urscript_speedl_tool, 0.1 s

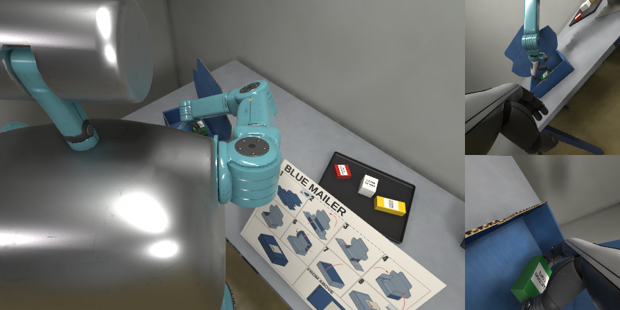R -133 811 790, 31 94 15, -45 0 89, 69, tips 15 4 124, 21 88 125, 4 88 125. L -436 699 557, 1 98 19, -74 13 -66, 36, tips 15 -21 124, 21 -73 126, 4 -72 125. Base. Camera 1622, 1 79 62, 100 -1 0

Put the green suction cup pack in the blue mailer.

speedl(in_tool([0.000, 0.000, 0.000, 0.00, 0.00, 0.00]), a=5) # right
rq_move(105) # right
set_thumb([0.000, -0.061, 0.000]) # right
set_index([0.000, 0.041, 0.000]) # right
set_middle([0.000, 0.031, 0.000]) # right
speedl(in_tool([0.000, 0.000, 0.000, 0.00, 0.00, 0.00]), a=5) # left
rq_move(159) # left
set_thumb([0.000, 0.000, 0.000]) # left
set_index([0.000, 0.000, 0.000]) # left
set_middle([0.000, 0.000, 0.000]) # left
set_base([0.000, 0.000, 0.00])
